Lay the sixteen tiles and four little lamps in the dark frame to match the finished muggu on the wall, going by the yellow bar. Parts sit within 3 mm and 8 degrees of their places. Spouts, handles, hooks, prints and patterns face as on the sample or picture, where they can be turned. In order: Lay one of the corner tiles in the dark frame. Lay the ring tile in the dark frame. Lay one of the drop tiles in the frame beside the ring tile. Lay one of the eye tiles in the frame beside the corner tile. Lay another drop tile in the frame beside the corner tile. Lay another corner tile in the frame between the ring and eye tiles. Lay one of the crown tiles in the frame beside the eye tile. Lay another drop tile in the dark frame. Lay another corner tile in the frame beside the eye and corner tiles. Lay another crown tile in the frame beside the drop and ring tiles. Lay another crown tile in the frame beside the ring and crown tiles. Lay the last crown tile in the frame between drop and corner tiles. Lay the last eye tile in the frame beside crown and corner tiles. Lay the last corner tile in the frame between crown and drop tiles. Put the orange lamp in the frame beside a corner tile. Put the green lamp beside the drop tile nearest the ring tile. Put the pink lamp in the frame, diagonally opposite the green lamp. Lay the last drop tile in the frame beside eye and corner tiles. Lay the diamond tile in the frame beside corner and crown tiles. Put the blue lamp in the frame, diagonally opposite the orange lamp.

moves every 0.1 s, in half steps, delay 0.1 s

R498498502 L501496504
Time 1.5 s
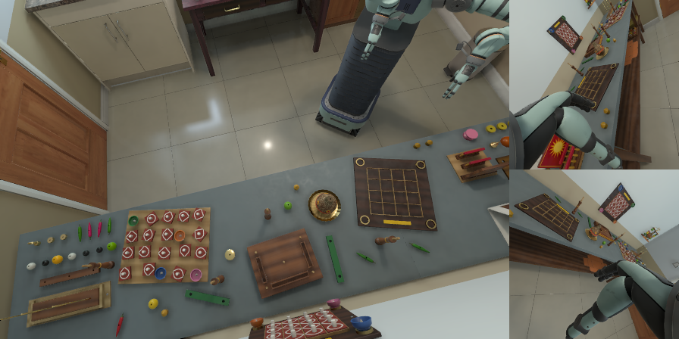C569 R619726482500600501452500412081t513490603i518589604m503590605e565660532 L704737433500600500548500588080t513510603i519411604m505411605e782698488

hold
Li501500500
R501496504 Lm501500500
Li502500500m502500500
hold
L498496502
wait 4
Ri501500500
Rm501500500
Ri502500500m502500500
hold
hold
hold
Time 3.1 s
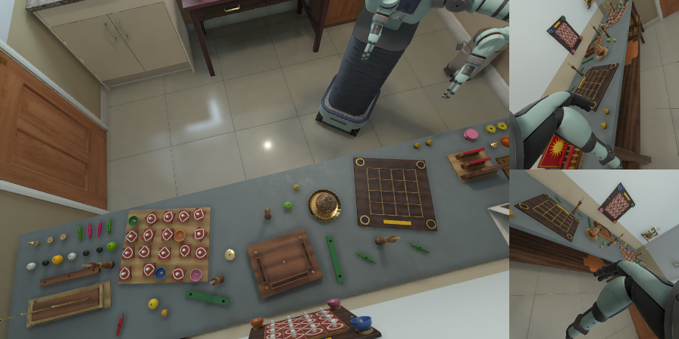C569 R619726482500600501452500412081t513490603i520589604m505590605e565660532 L704737433500600500548500588080t513510603i520411604m505411605e781697488

hold
L496498503500502500500i500501500
L484500500500508500500t500494501i500509501m500506500
L465500499500518500500t500489501i500514501m500512500
L447504498498528500500t500488501i500514501m500512500e476496461
Re500500500 L434506494498534500500t500488500i500512500m500512500e467528452
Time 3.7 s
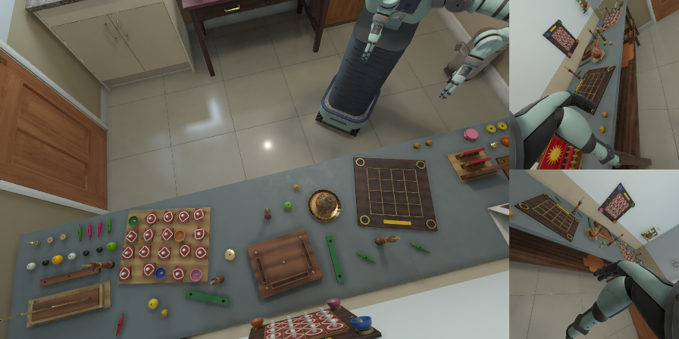C569 R619726482500600501452500412081t513490603i520589604m505590605e565660532 L699738433500600500557500582070t513503605i520422605m505419605e778695483

L428506493500536500500t500489500i500511500m500512500e455556444
L424508495500538502500t500488500i500510500m500512500
L424508495500540502500t500488500i500505500m500512500
L426508495500538500500t500490500i500506500m500505500
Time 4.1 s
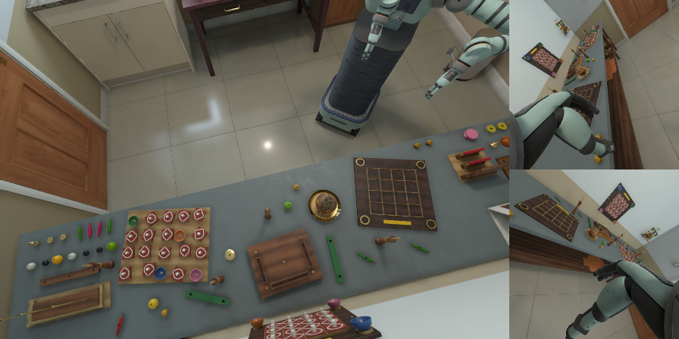C569 R619726482500600501452500412081t513490603i520589604m505590605e565659532 L683741431500600500577500563042t513489605i520435606m505433605e767708471

L426508495498538500500t500497500m500505500
L424508495498538502500i500501500m500501500
L424506495500538502500t500497499i500503499m500504499
L426506495498538500500t500498500i500501500m500501500
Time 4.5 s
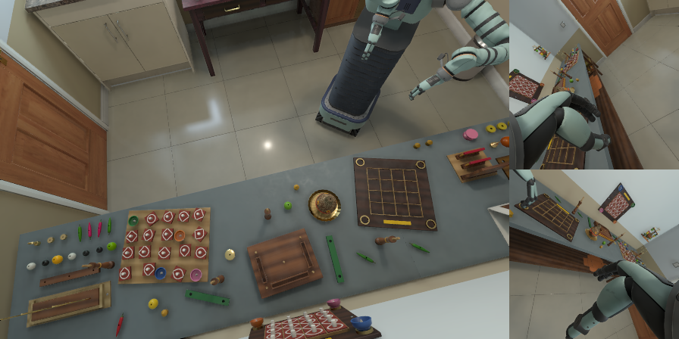C569 R619726482500600501452500412081t513490603i520589604m505590605e565659532 L666743429500600500593500538032t513484605i520439606m505438605e752717462

L426508495498538500500t500497500i500502500m500501500
L426508495500538502500t500494499i500503499m500503499
L426508493500536502500t499500500i500499500m500501500
L428506493498536500500t500501500i500499500m500499500
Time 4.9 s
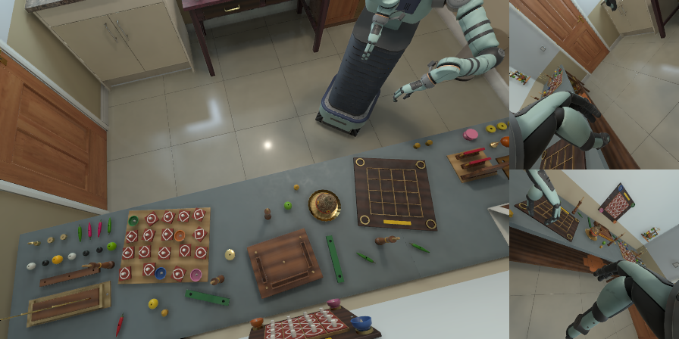C569 R619726482500600501452500412081t513490603i520589604m505590605e565659532 L650746427500600501600500509025t513479604i520442605m505441605e734721456

L430506494498536500500m500498501e411514485
L433506496498534502500
L445506498498528500500
L464502499498518500500
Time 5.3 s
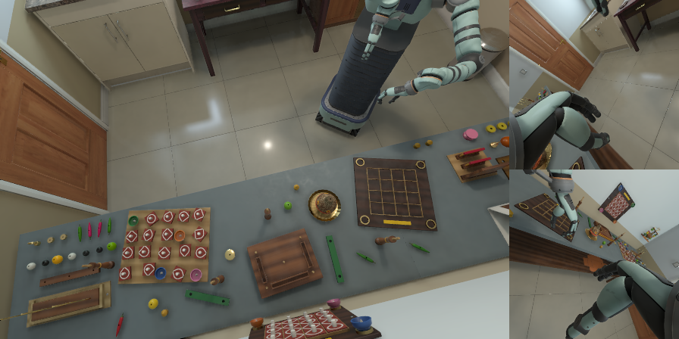C569 R619726482500600501452500412081t513490603i520589604m505590605e565659532 L635748426500600500598500482028t513481604i520440605m505439605e717722454

L482498501498508500500
hold
hold
L502496502500500502500
